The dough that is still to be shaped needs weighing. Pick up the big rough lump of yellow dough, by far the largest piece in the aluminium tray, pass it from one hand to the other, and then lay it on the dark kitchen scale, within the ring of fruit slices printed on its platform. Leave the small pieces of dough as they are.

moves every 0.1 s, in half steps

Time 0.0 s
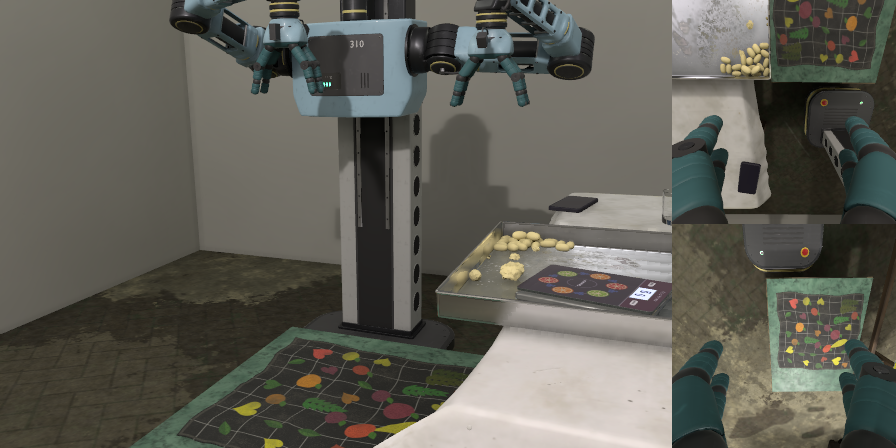C513 R476509602500600500591500459112t519434631i519566631m481566631r481434631e420465652 L577517591500600500409500541112t519566631i519434631m481434631r481566631e630496634

R499500502 L499498502
L500498500
L503498492498498503500
R499498504 L510500480495494506500
L521502463490488510500e499520507
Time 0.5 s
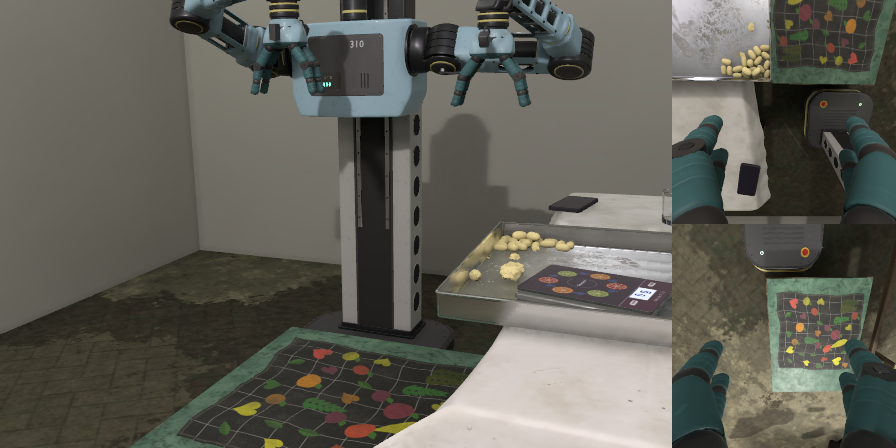C513 R476509602500600500591500459112t519434631i519566631m481566631r481434631e420465652 L577517589498600499408499540112t519566631i519434631m481434631r481566631e630496634

L532504446487484513500e499532507
L544510430484480518500e495544506
L555518416481478521500e494554508
R499500502 L562532407480476522500e488564503
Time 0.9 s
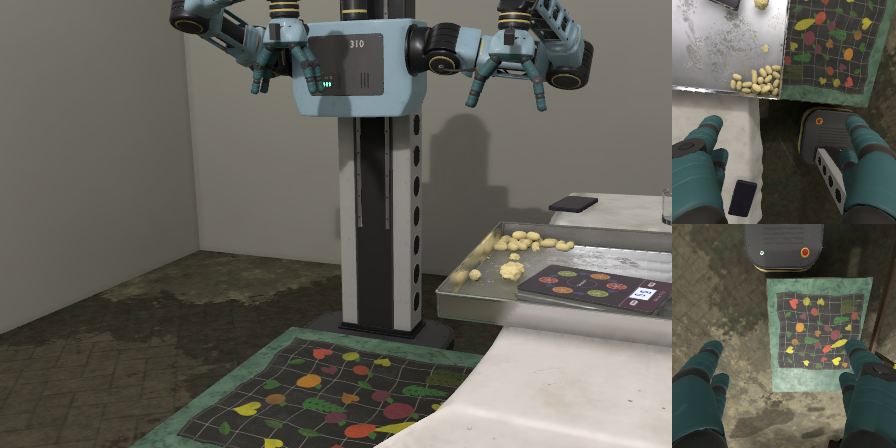C513 R476509602500600500591500459112t519434631i519566631m481566631r481434631e420465652 L582518580491599493406494532112t519566631i519434631m481434631r481566631e629502636

L564546398480476522500e481572495
L561562393481478521500e471580482
L549578388484484518500e461582472
L532592388485490513500e449582458
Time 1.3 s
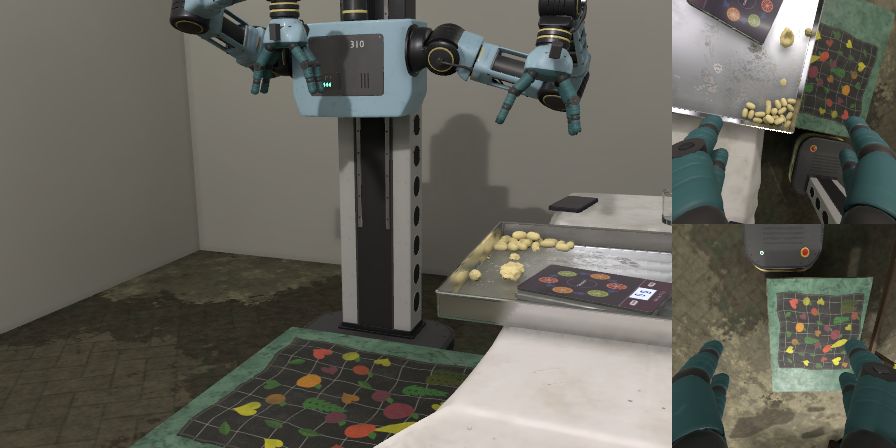C513 R476509602500600500591500459112t519434631i519566631m481566631r481434631e420465652 L594528560478596480404482520112t519566631i519434631m481434631r481566631e626515634

L509600388487496507500e439576448
L483600388489502501500e431568436
L458592391488510496500e424554428
L438578394487516490500e419540425
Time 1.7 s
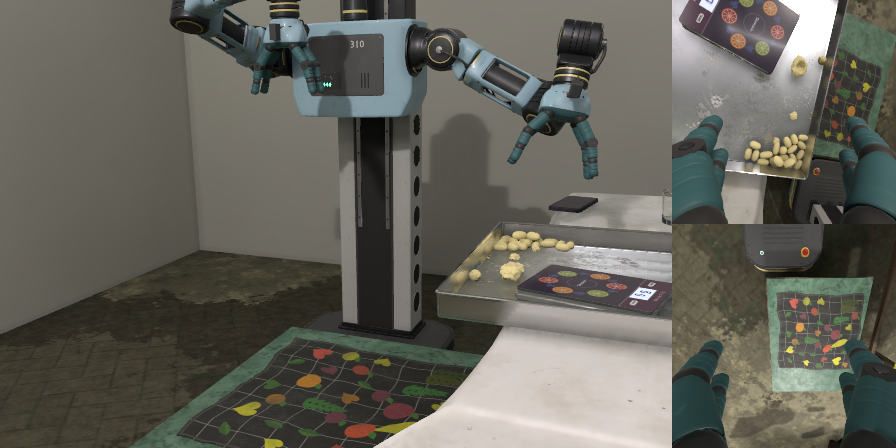C513 R476509602500600500591500459112t519434631i519566631m481566631r481434631e420465652 L594543543475594476404480520112t519566631i519434631m481434631r481566631e615526624

L426560402487520485500e421526426
L423542410486522482500e426512430
L426526422488522480500e432502437
L435512434488520480500
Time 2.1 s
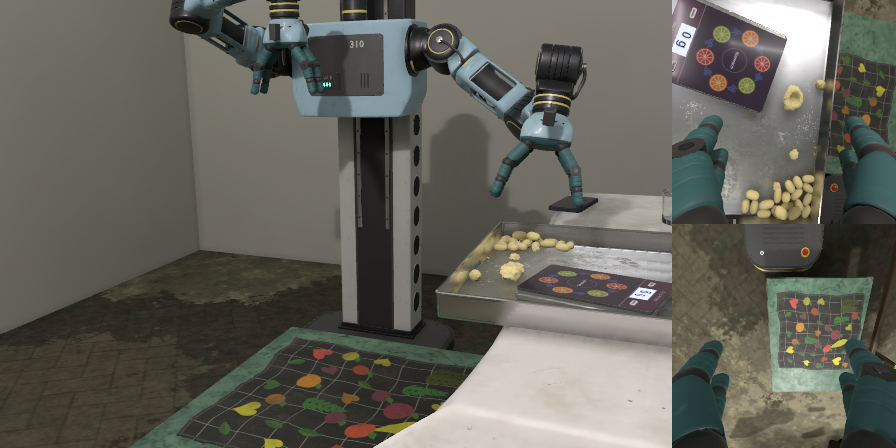C513 R476509602500600500591500459112t519434631i519566631m481566631r481434631e420465652 L582553525480594473406490533112t519566631i519434631m481434631r481566631e603528612

L445502450489516484500
L461498465491512488500
L478496480493508492500
hold
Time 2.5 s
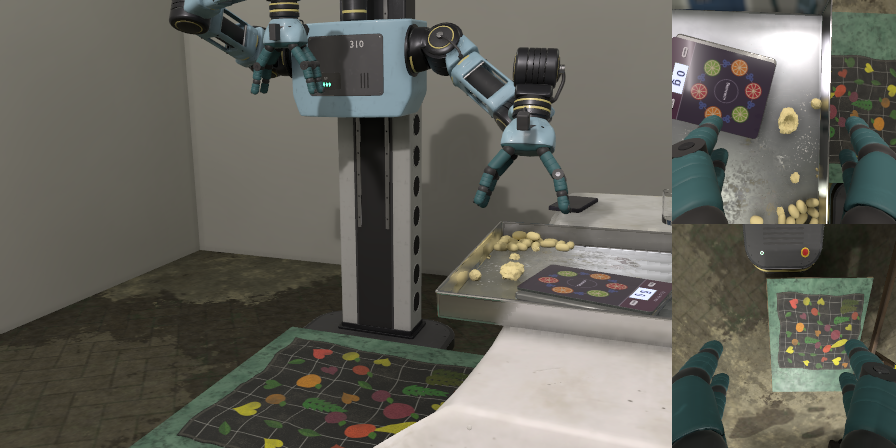C513 R476509602500600500591500459112t519434631i519566631m481566631r481434631e420465652 L575554518485594470409499541112t519566631i519434631m481434631r481566631e597527606

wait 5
L499496504
hold
L499496504
L498496503
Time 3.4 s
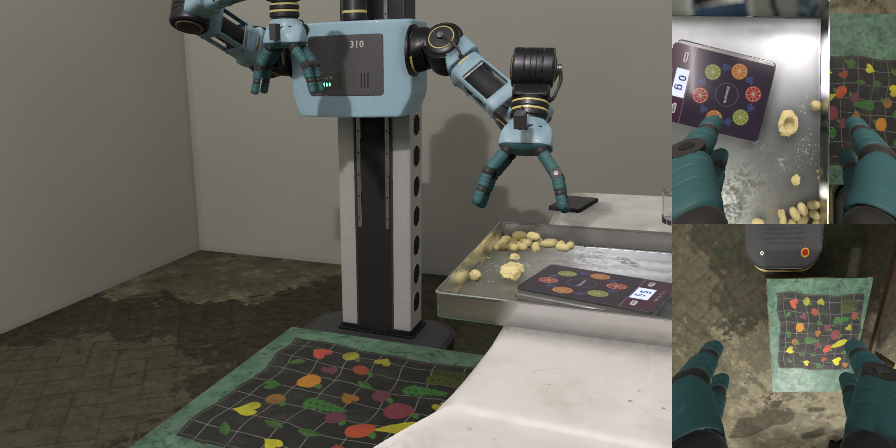C513 R476509602500600500591500459112t519434631i519566631m481566631r481434631e420465652 L574554518486594469409500541112t519566631i519434631m481434631r481566631e597527606

hold
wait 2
R497506508t500511500i500490500m500490500r500510500 L499500502501500498500t500489500i500511500m500511500r500489500
R493516512t500512500i500488500m500488500r500512500 L499506502t500488500i500512500m500512500r500488500
R484534521t500511500i500489500m500489500r500511500 L496512502505502496500t500489500i500511500m500511500r500489500
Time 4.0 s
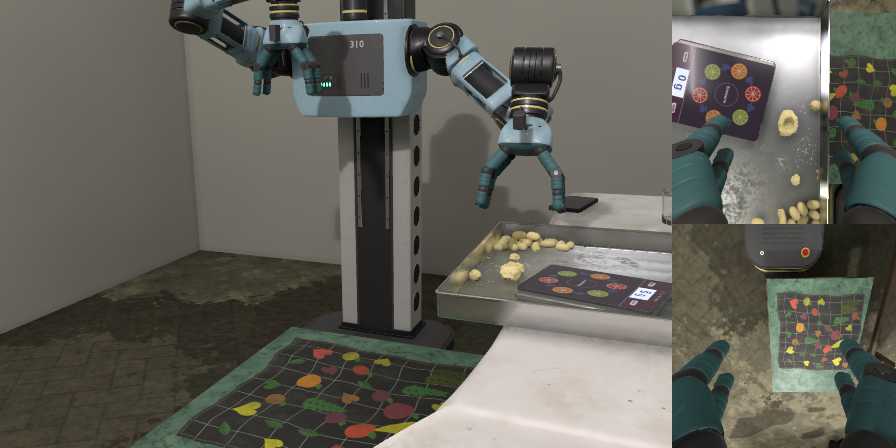C513 R476510602500600500591500459099t519443632i519558632m481558632r481442632e419466653 L574554518486594470409500541099t519557632i519442632m481442632r481558632e596527606

R475552532t500510499i500490499m500490499r500510499 L494520501509504495500t500489499i500511499m500511499r500489499
R467572543t500511500i500490500m500490500r500510500 L493528499513506490500t500489500i500511500m500511500r500489500
R460588552t500511500i500489500m500489500r500511500 L493538499516508489500t500489500i500511500m500511500r500489500
R456602560t500512500i500489500m500489500r500511500e445540538 L491544498518508486500t500488500i500512500m500512500r500488500
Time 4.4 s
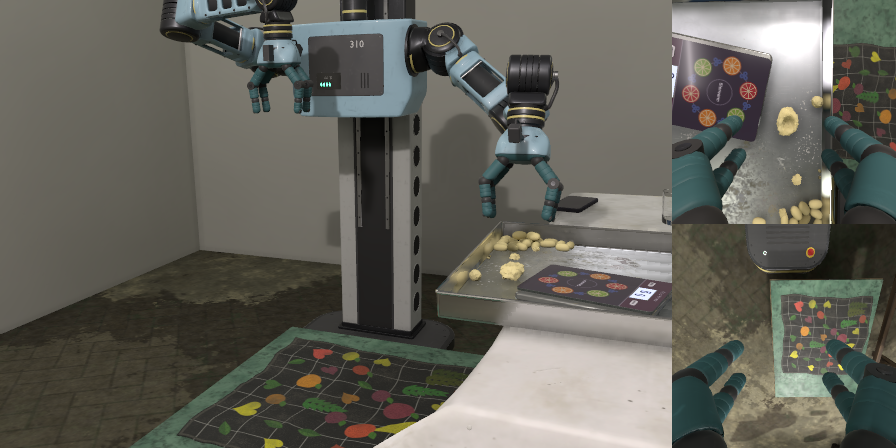C513 R471521608500600500591500459074t519456631i519546631m481546631r481454631e412471656 L573559517490597476410501544073t519544631i519454631m481454631r481546631e593526603

R454610563t500511500i500489500m500489500r500511500 L488550499521510486500t500488500i500511500m500511500r500489500
R452612564t500505500i500489500m500489500r500511500 L490550497519510485500t500494500i500511500m500511500r500489500
R452612564t500504500i500496500m500496500r500504500 L488550499517510488500t500495500i500505500m500505500r500495500
R451612566i500495500m500495500r500505500 L493546499514506488500t500497500i500505500m500505500r500495500
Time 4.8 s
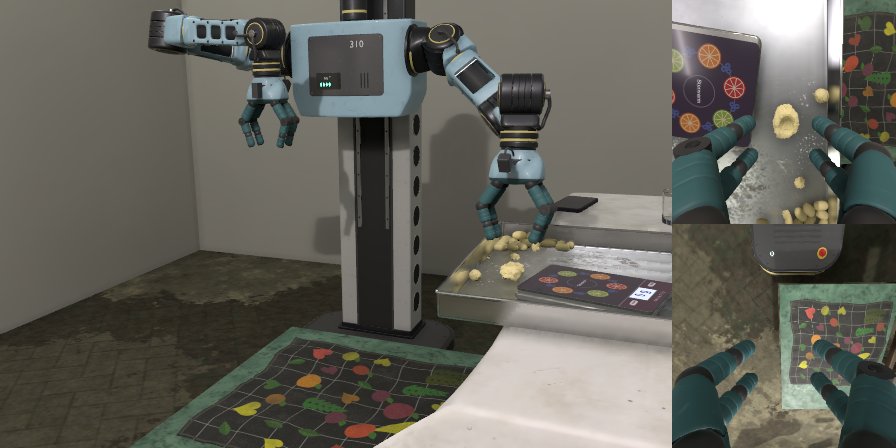C513 R463540618500600500591500459053t519466631i519535631m481535631r481465631e402479664 L572568517496599488413502549051t519533631i519466631m481466631r481534631e586523598

R451612566t500508498i500490498m500490498r500510498 L494542501512506491500t500495499i500506499m500506499r500494499
R451612566500500500500t500501500i500497500m500497500r500503500e460546558 L496538502508504493500t500488497i500518496m500518496r500482496
R452612564e467544555 L497536500t500499500i500501500m500501500r500499500
R454608563e470544555 L499534502t500503501
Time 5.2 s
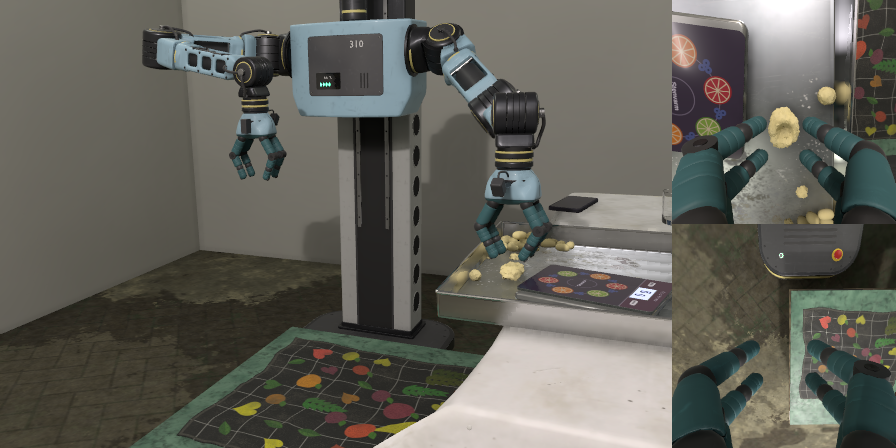C513 R455559628500600500591500459046t519469631i519530631m481530631r481470631e395487674 L571575517500600494415503552032t519525630i519477630m481477630r481523630e582522596

R456604560i500502500m500502500r500498500e475542554 L499528502501500498500
R460592555 L499522502
R467578545 L499518502t500501500
R476554534 L499512502
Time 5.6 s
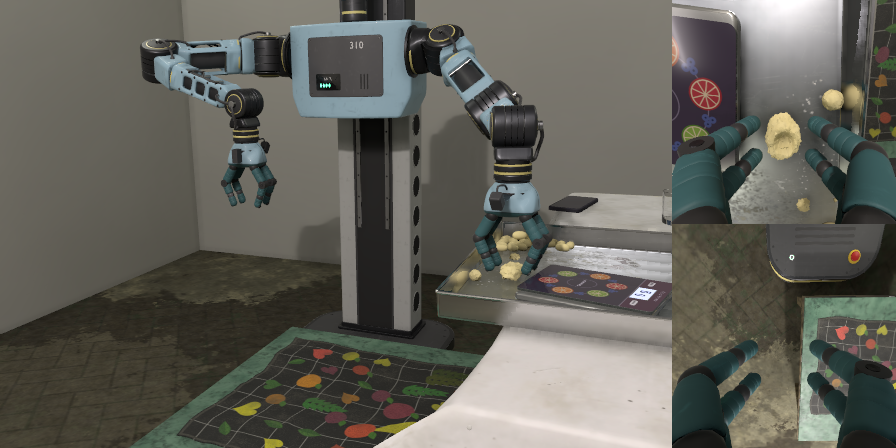C513 R448575637500600500591500459048t519468631i519532631m481532631r481468631e392494682 L571579517500600495415503552044t519530631i519470631m481470631r481530631e580523596

R484538523 L500508503
R492520514
hold
hold
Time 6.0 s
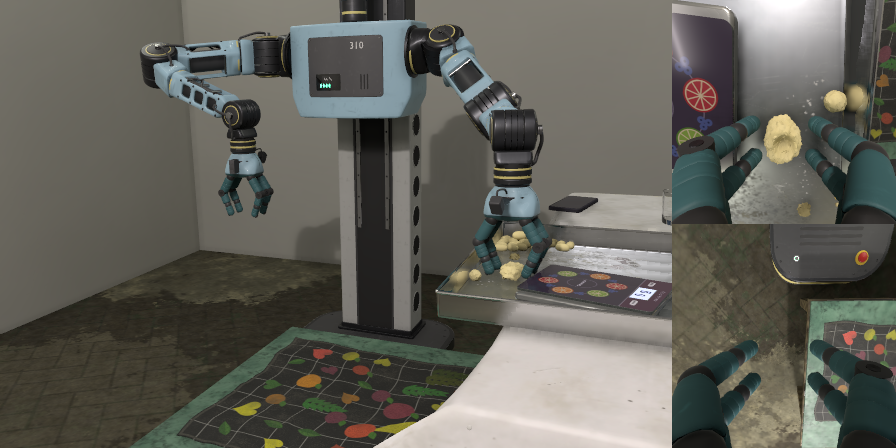C513 R446580640500600500591500459048t519468631i519532631m481532631r481468631e391496685 L571581517500600495415503552045t519530631i519470631m481470631r481530631e580523596

hold
Lt500494500i500506500m500506500r500494500
Lt500488500i500512500m500512500r500488500
Lt500488500i500512500m500512500r500488500
Lt500497500i500503500m500503500r500497500
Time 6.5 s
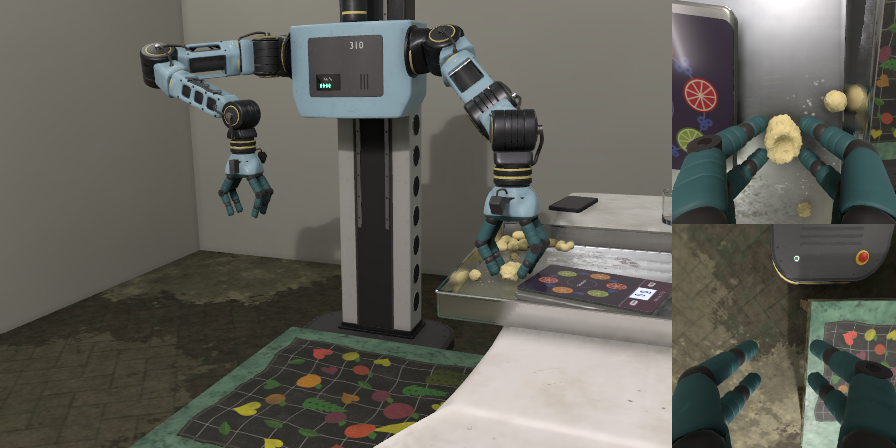C513 R446580640500600500591500459048t519468631i519532631m481532631r481468631e391496685 L571581517500600495415503552025t519520631i519479631m481479631r481521631e580523596

Lt500499499i500502499m500502499r500497499
Lt500499499i500502499m500503499r500497499
Lt500498500
L500490503
L500480503t500497500i500504500m500504500r500496500
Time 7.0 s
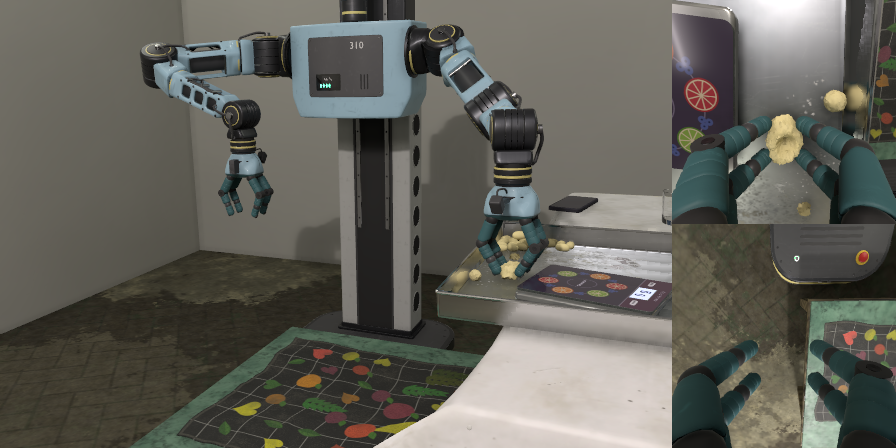C513 R446580640500600500591500459048t519468631i519532631m481532631r481468631e391496685 L571580517500600495415503552021t519518631i519481631m481481631r481519631e580523596

L500464503t500497500
L499448502t500499500i500501500m500501500r500499500
L499438502t500499500m500501500r500498500
L500434503i500501500m500502500
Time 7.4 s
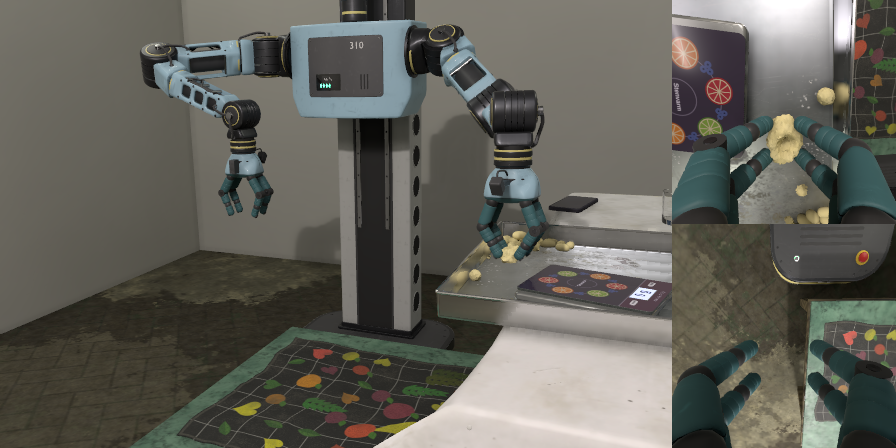C513 R446580640500600500591500459048t519468631i519532631m481532631r481468631e391496685 L571572516500600495415503552018t519517631i519482631m481482631r481518631e581522595

L500446503
L500460503r500498499
L500476503m500502499
Lt500499500
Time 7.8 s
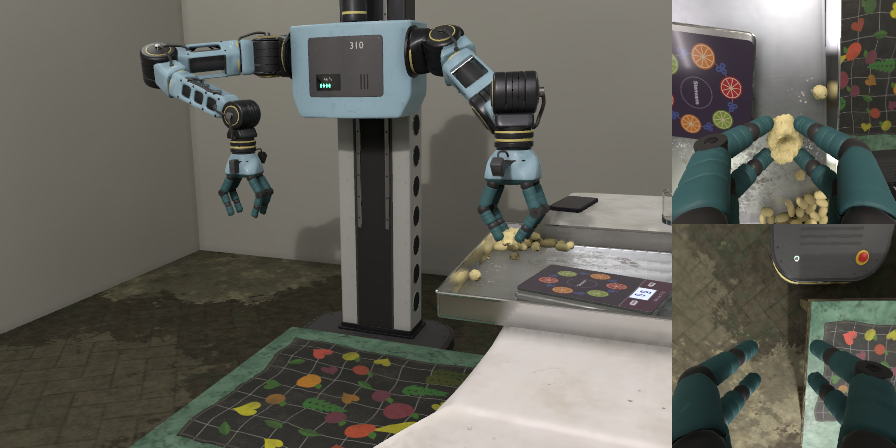C513 R446580640500600500591500459048t519468631i519532631m481532631r481468631e391496685 L571566517500600495415503552018t519516631i519483631m481483631r481517631e582520595

hold
hold
hold
L493498509
L485498519
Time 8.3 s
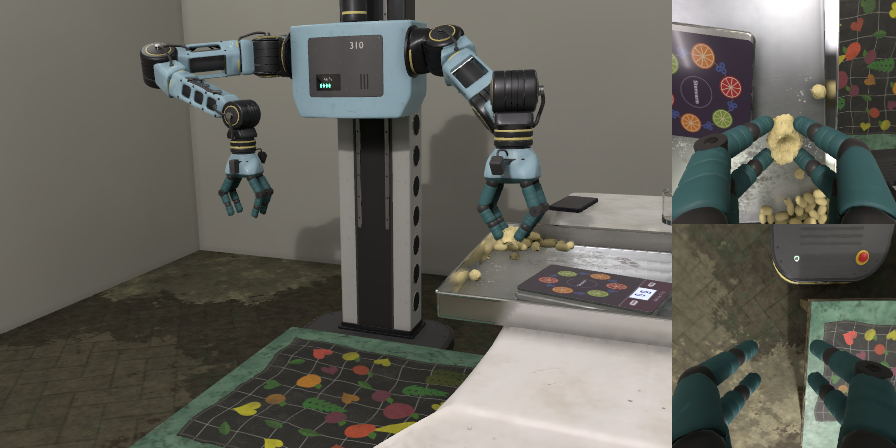C513 R446580640500600500591500459048t519468631i519532631m481532631r481468631e391496685 L571566517500600495415503552017t519516631i519483631m481483631r481517631e582520595

L472500536500498500500
L460498552502496501500
L442498574503494500500r500498500
L430498590504492501500e518546539
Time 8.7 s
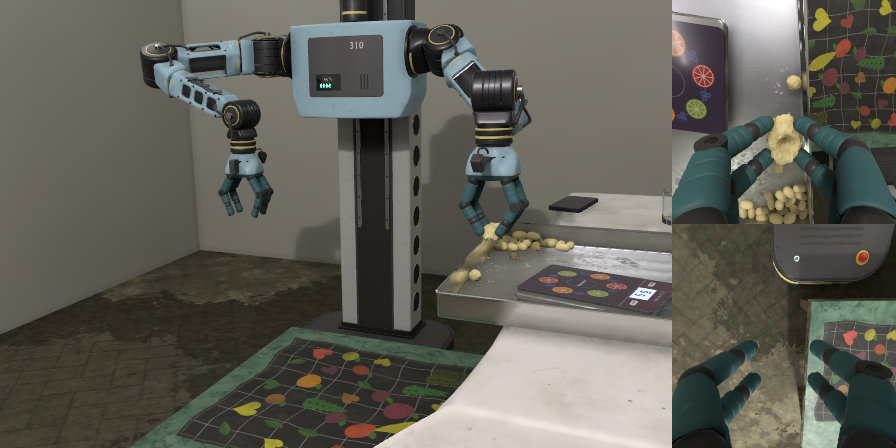C513 R446580640500600500591500459048t519468631i519532631m481532631r481468631e391496685 L563566526501600495413503550017t519516631i519483631m481483631r481517631e585526599

L417500603504492501500e514546541
L414498608504490501500e520532536
L411500611506490502500e526518528
L413502612506490502500e531502519
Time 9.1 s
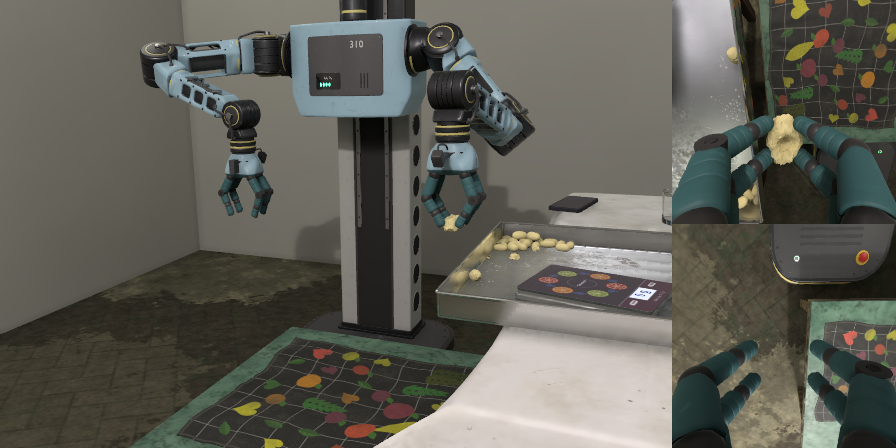C513 R446580640500600500591500459048t519468631i519532631m481532631r481468631e391495684 L549565543501600496411502545017t519516631i519483631m481483631r481517631e589532606

L414512611506492502500e530494511
L419524607506494502500e526488505
L423542602506496502500e520490503
L430558597506496502500e508504509
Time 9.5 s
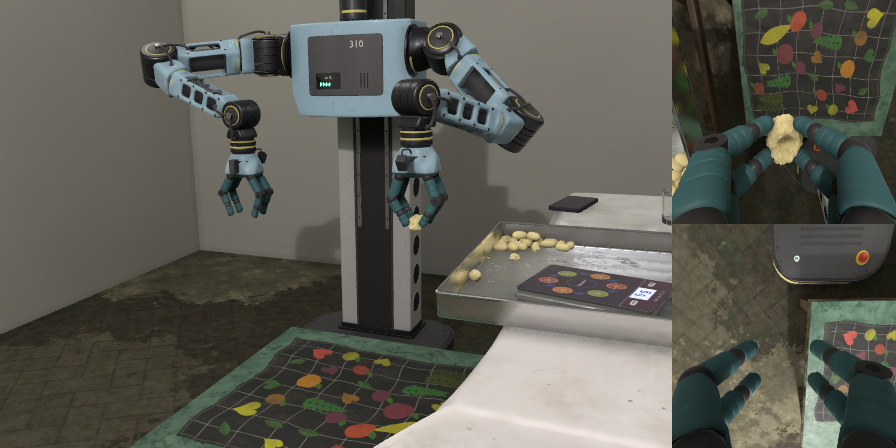C513 R446580640500600500591500459048t519468631i519532631m481532631r481468631e391495684 L537569558501600498409502542017t519516631i519483631m481483631r481517631e594531607

L433576592e495522516
L438588589
L441594586
L442598584
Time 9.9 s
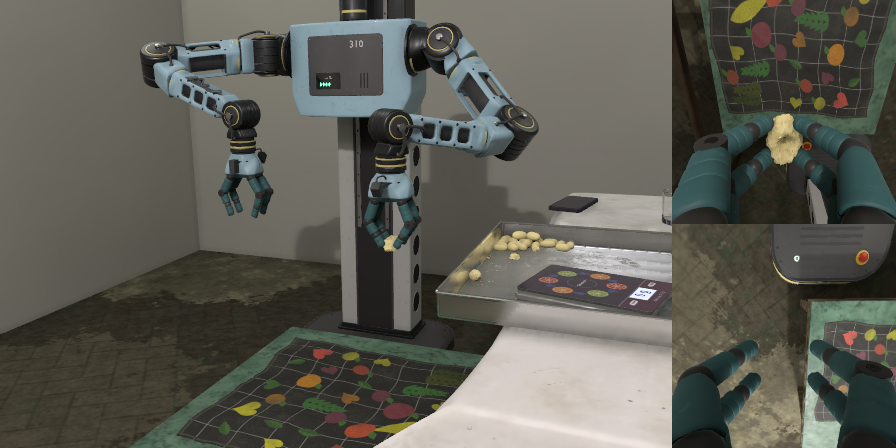C513 R446580640500600500591500459048t519468631i519532631m481532631r481468631e391495684 L526583573501600500409501541017t519516631i519483631m481483631r481517631e592536611

L442598584
L442598584
L442598584
L442598584
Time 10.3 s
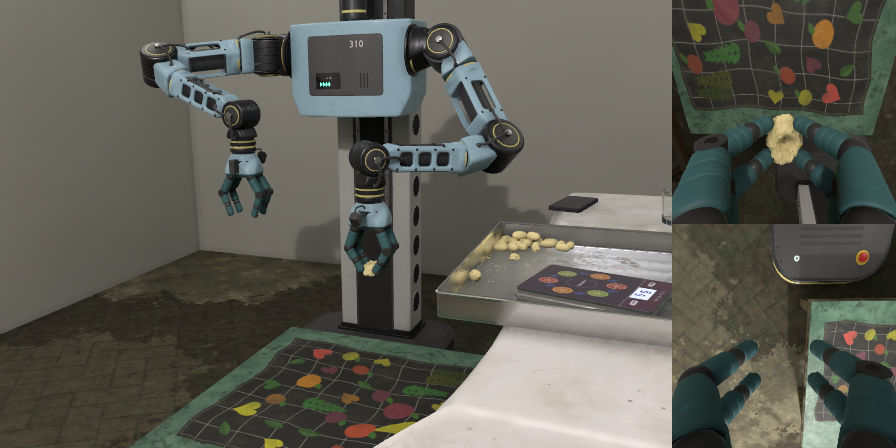C513 R446580640500600500591500459048t519468631i519532631m481532631r481468631e391495684 L517599586500600500409500541017t519516631i519483631m481483631r481517631e587544617

L443598583
L443596583
L443596583
L443596583
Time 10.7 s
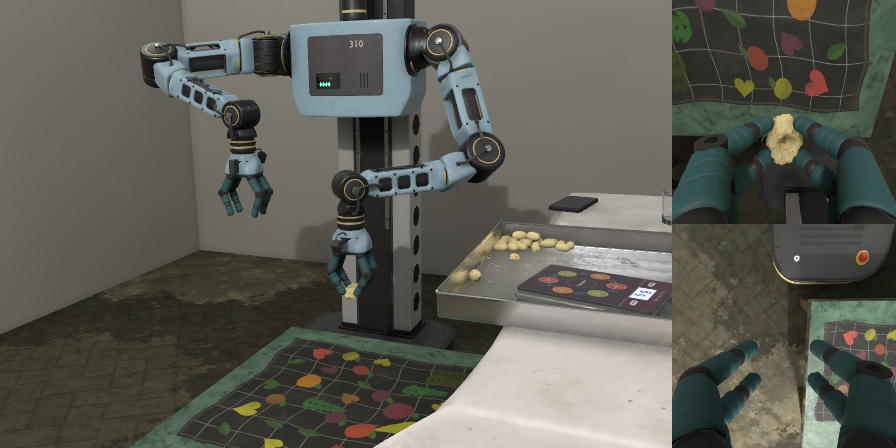C513 R446580640500600500591500459048t519468631i519532631m481532631r481468631e391495684 L506618601501600500409500541017t519516631i519483631m481483631r481517631e579551623

L445596581
L447594578
L454586568
L462578559
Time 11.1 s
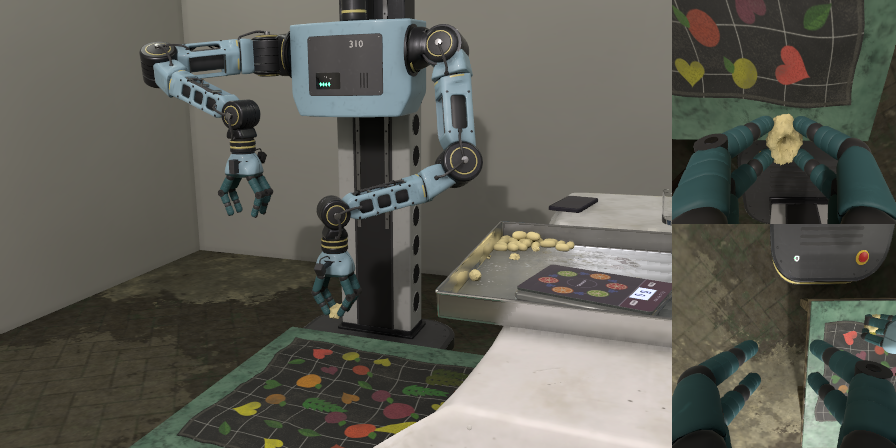C513 R446580640500600500591500459048t519468631i519532631m481532631r481468631e391495684 L497634614501600500409500541017t519516631i519483631m481483631r481517631e569555631

L472566542
L482558529
L491548515
L497540508
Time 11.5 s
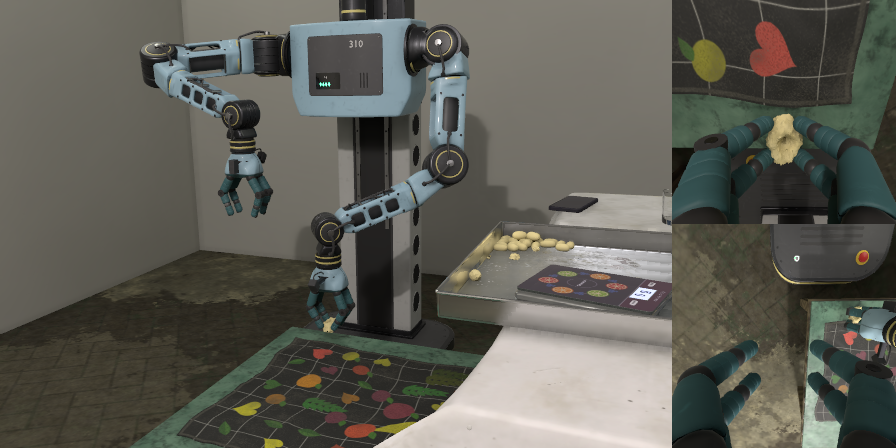C513 R446580640500600500591500459048t519468631i519532631m481532631r481468631e391495684 L494644618500600500409500541017t519516631i519483631m481483631r481517631e562557635

L500532503
L500526500
L501518498
L501512498
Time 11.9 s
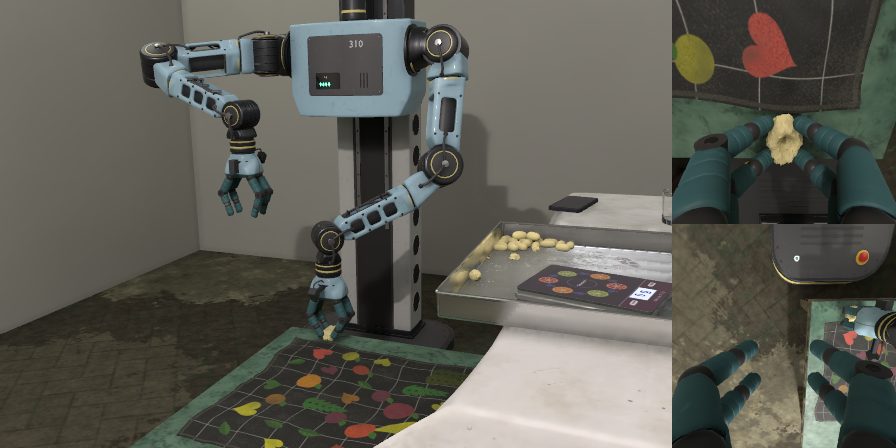C513 R446580640500600500591500459048t519468631i519532631m481532631r481468631e391495684 L494648618500600500409500541017t519516631i519483631m481483631r481517631e559557635

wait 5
L503502500
hold
hold
hold
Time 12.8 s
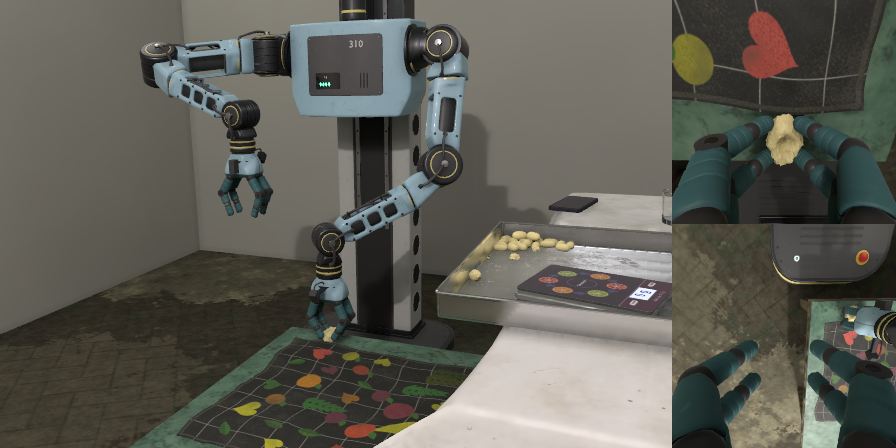C513 R446580640500600500591500459048t519468631i519532631m481532631r481468631e391495684 L494649618500600500409500541017t519516631i519483631m481483631r481517631e559557636

hold
Lt500504500i500497500m500497500r500503500
Lt500512500i500489500m500489500r500511500
Lt500517500i500484500m500484500r500516500
Lm500486500r500514500
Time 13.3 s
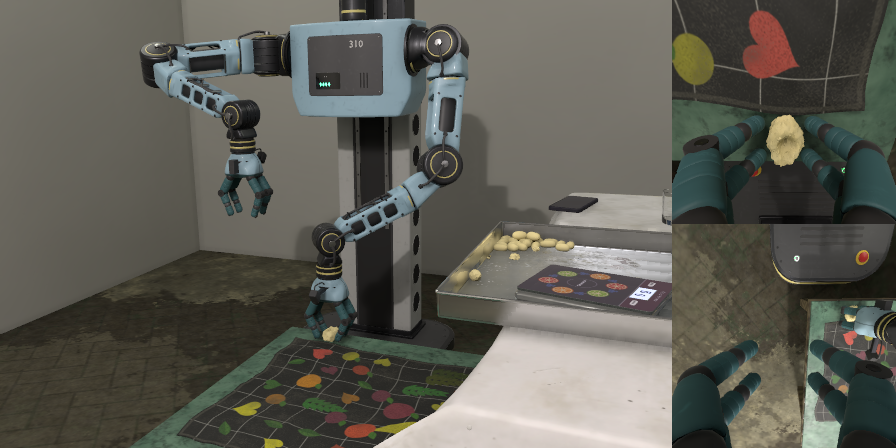C513 R446580640500600500591500459048t519468631i519532631m481532631r481468631e391495684 L494649618500600500409500541042t519530631i519472631m481472631r481528631e559557636

Li500492500
hold
hold
L500498500
L500492500
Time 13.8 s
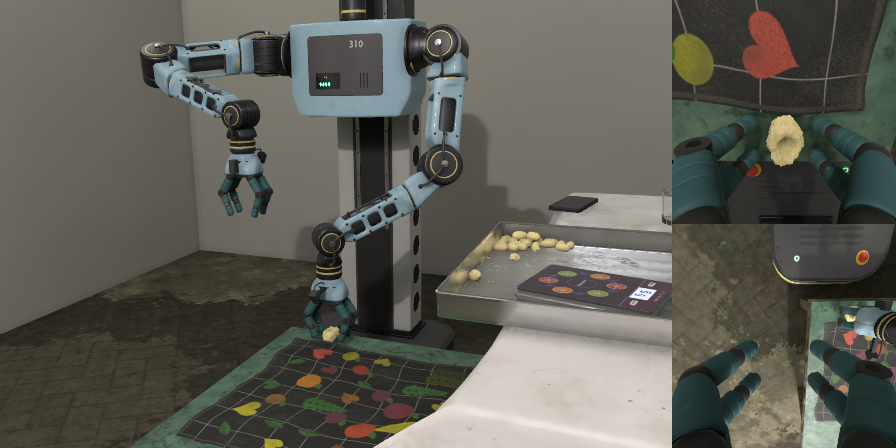C513 R446580640500600500591500459048t519468631i519532631m481532631r481468631e391495684 L494649618500600500409500541051t519534631i519467631m481466631r481534631e559557636

L500482500e512498491
L503466500500500503500e524498488
L505450496501498506500
L508434493503498512500
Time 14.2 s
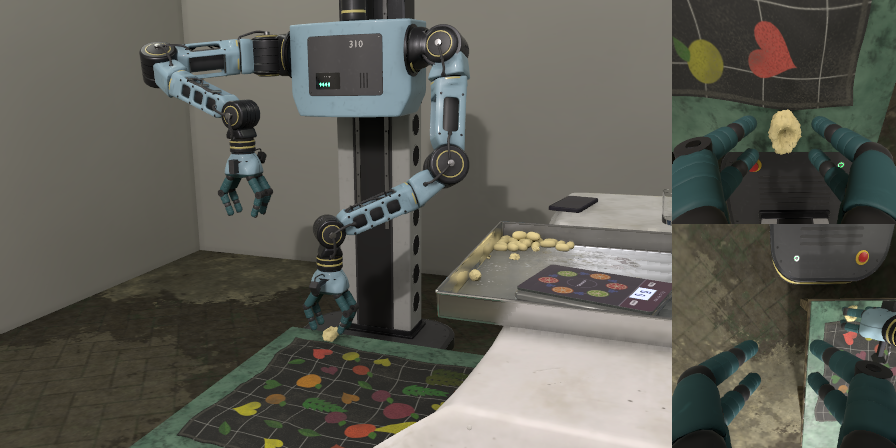C513 R446580640500600500591500459048t519468631i519532631m481532631r481468631e391495684 L494644618499600500409499541051t519534631i519467631m481466631r481534631e562557634

R503504500 L510420487505496519500
R503514500 L513412483506496528500
R504526498 L516408479510494533500
R507544498 L518406476511492539500e593478488
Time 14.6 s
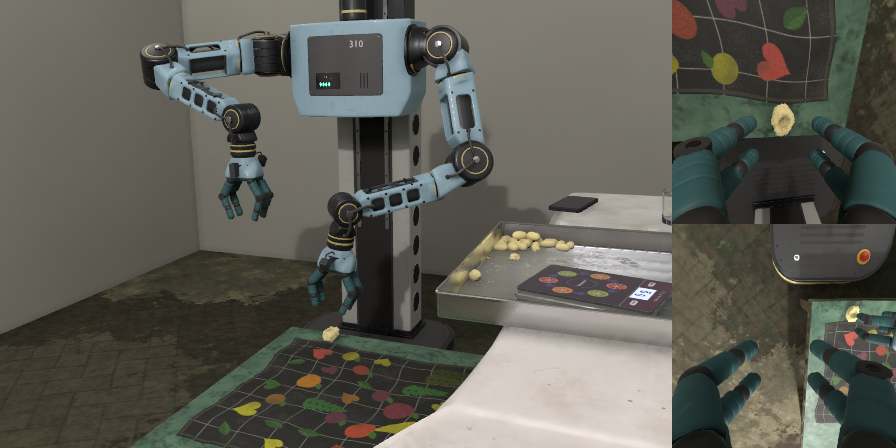C513 R446583640500600500591500459048t519468631i519532631m481532631r481468631e391496684 L496628615482598504409482538051t519534631i519466631m481466631r481534631e575556633

R508562496 L520408475511492541500e593472488
R510580497 L520408475511492541500
R512590497 L518408474510492543500
R512596497 L518408474511492544500
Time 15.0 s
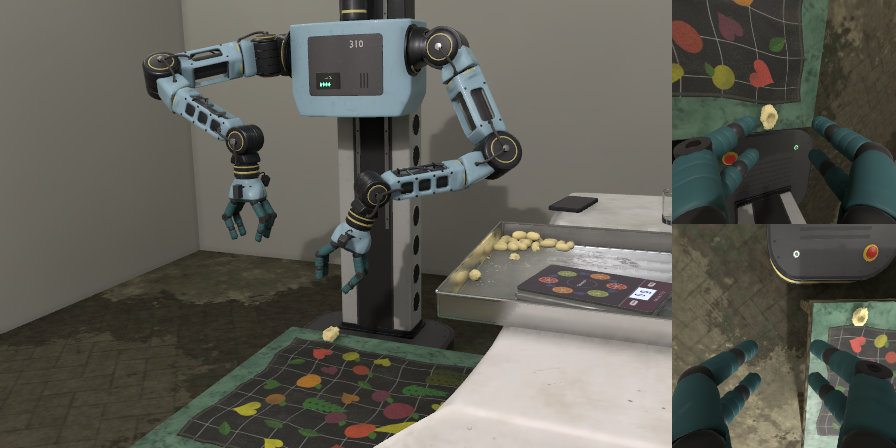C513 R448596639500600501591500459048t519468631i519532631m481532631r481468631e394502679 L498613611459591508415459532051t519534631i519466631m481466631r481534631e590551632

R512600497 L518410474511492544500
R514600495 L518410474511492544500
R516596495e533552467 L518410474511492544500
R523586490e538550464 L518410474511492544500
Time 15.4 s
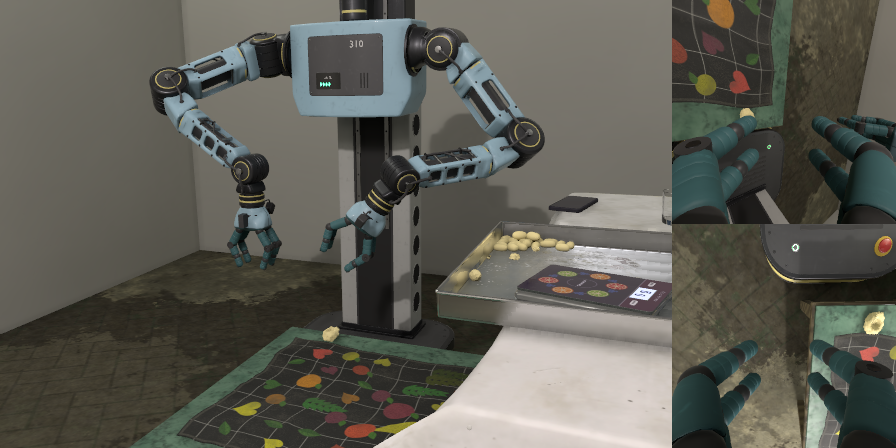C513 R450613638500600501591500459048t519468631i519532631m481532631r481468631e399511673 L501598607438578511426438525051t519534631i519466631m481466631r481534631e602544632

R534576486 L519410472511492544500
R549562480 L518410474511492544500
R560548475 L518410474511492544500
R569536470 L518410474511492544500
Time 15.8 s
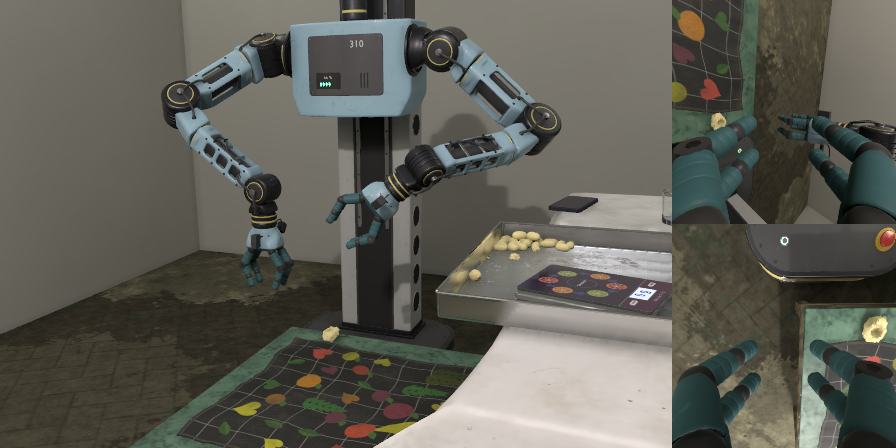C513 R457622635500600501591500459048t519468631i519532631m481532631r481468631e406520667 L503585603423562512440422519051t519534631i519466631m481466631r481534631e611537633

R577528466 L518410474510490546500
R581524464 L516410472510490546500
R581522464 L516410472510490546500
R581522464e572530460 L515410474511492544500
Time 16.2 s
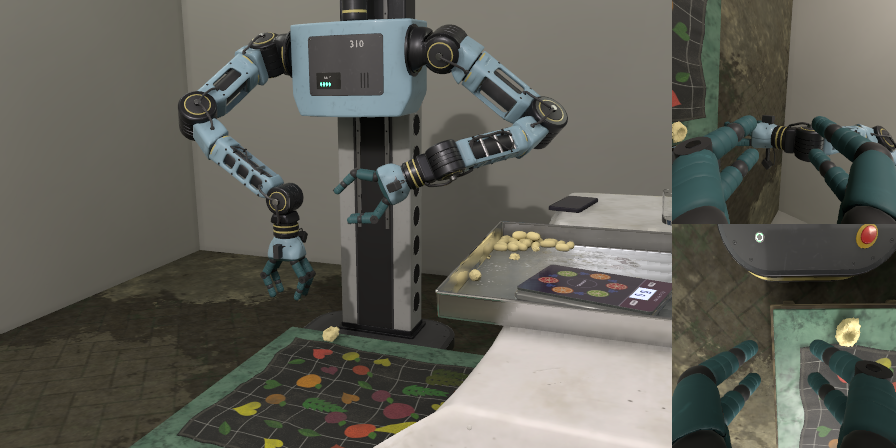C513 R470627629500600501591501459048t519468631i519532631m481532631r481468631e417526660 L505569599409540511461409511051t519534631i519466631m481466631r481534631e616534638

R580524466e575528465 L515410474511492544500
R580522466e577526469 L517414475511492544500
R577522466e577526476 L516418477510492543500
R569518470 L513430480509492537500
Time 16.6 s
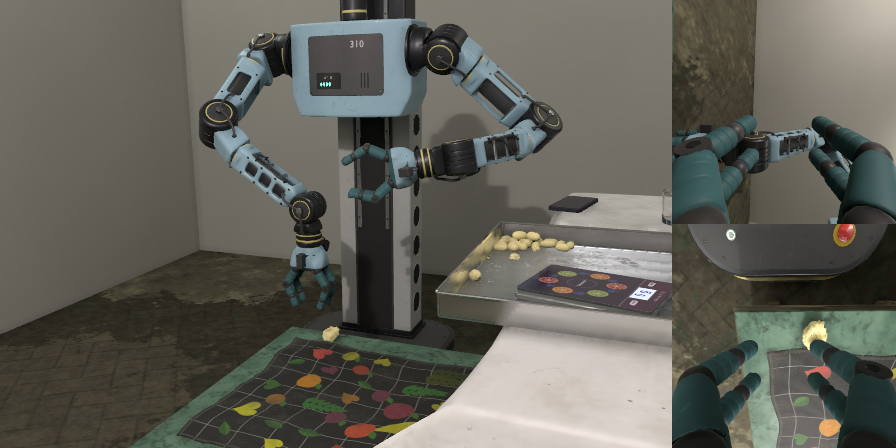C513 R483631623500600501591501459048t519468631i519532631m481532631r481468631e430531654 L508555595402517509484401504051t519534631i519466631m481466631r481534631e615537644

R557516476 L511440483507494531500
R541510483 L507458488506494522500
R526508490 L503472492503496515500
R515504494 L502484497
